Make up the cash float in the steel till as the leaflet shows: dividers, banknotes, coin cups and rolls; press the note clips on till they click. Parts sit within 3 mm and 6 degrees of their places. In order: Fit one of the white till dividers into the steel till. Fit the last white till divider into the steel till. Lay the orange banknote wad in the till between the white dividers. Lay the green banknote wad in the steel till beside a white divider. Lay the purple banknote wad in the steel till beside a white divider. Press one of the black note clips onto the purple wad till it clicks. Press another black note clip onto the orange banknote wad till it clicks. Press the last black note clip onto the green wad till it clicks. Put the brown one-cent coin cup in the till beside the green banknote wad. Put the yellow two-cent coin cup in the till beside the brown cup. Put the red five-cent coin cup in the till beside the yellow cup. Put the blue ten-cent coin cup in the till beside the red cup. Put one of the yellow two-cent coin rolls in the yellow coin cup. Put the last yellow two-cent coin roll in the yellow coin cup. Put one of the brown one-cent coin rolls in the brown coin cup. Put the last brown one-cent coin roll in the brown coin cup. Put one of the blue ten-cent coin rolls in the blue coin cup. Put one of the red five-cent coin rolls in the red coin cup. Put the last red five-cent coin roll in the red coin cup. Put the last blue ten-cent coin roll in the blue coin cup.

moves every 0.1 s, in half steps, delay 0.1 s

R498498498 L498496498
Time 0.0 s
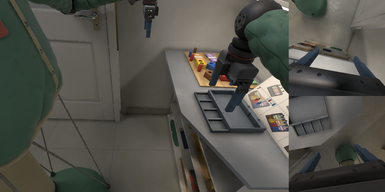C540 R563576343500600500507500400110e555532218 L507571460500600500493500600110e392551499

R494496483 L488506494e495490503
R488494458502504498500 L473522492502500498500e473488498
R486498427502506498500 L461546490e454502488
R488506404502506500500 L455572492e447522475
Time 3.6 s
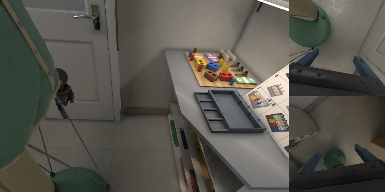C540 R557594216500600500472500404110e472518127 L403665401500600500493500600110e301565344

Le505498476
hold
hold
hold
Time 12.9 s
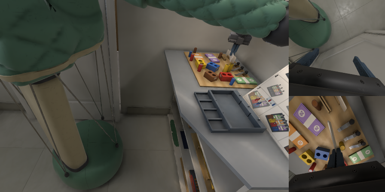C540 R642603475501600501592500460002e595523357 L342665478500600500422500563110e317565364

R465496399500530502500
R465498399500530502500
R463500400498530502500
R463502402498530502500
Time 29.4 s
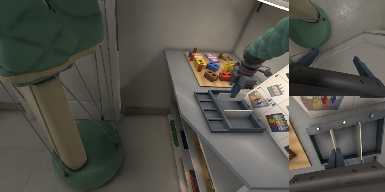C540 R611615393500600500506499400002e566482306 L342665478500600500422500563110e317565364

R498500502500502500500
R498502502
R498506502
R498508502
R498508502
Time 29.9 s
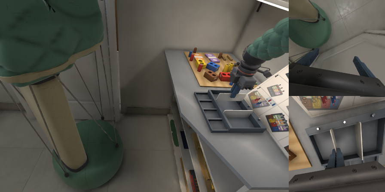C540 R611616393500600500505500400002e566483306 L342665478500600500422500563110e317565364

hold
hold
hold
R498512500
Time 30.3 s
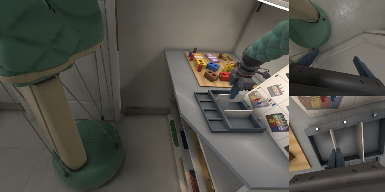C540 R611617393500600500505500400002e566484306 L342665478500600500422500563110e317565364

R498526500
R498526502
R498516502
R498506502
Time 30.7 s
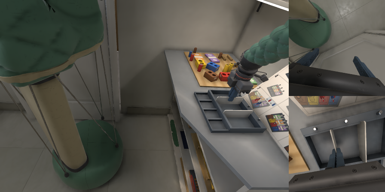C540 R611622393500600499505499400002e568487307 L342665478500600500422500563110e317565364

hold
hold
R498498502502500500511
hold
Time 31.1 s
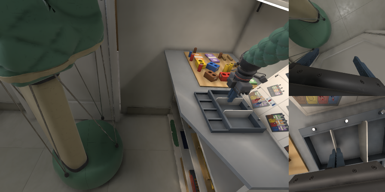C540 R611622393500600499505499400002e568487307 L342665478500600500422500563110e317565364

hold
hold
R498482502
R499454504
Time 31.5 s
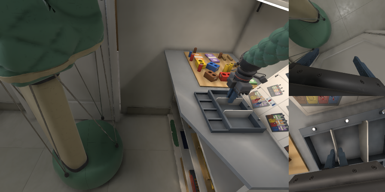C540 R611622393500600500505500400013e568486307 L342665478500600500422500563110e317565364

R498444517500494498500
R497454542500484500500
R495474569498474500540
R496488589498466500540
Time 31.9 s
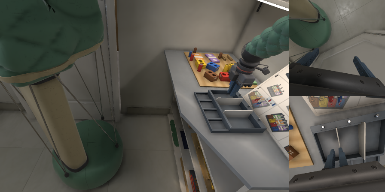C540 R611613400500600500514500401013e568487307 L342665478500600500422500563110e317565364

R496496599500464500540
R495496604500462500540
R495496604500462500529
R493494604500462500500
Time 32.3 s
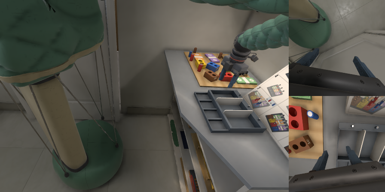C540 R610612421500600500540500408075e576505315 L342664478500600500422500563110e317565364

R492494600500462498500
R492494602500462498500
R494496600500462500500e529578565
R494496602502462500500
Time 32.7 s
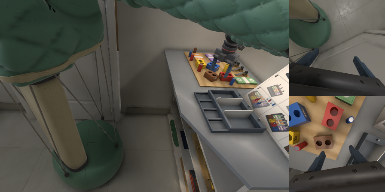C540 R609611442500600500564500423076e582524327 L342665478500600500422500563110e317565364

R493496604502462500500
R492498600500462498500
R492494602500462498500
R492496602500462500500
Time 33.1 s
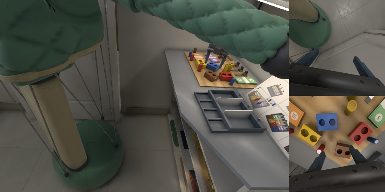C540 R608611465500600500584500445076e587539345 L342665478500600500422500563110e317565364

R492496600500462500500
R492496600500462498500
R492496600502464498500
R492498598502464500500
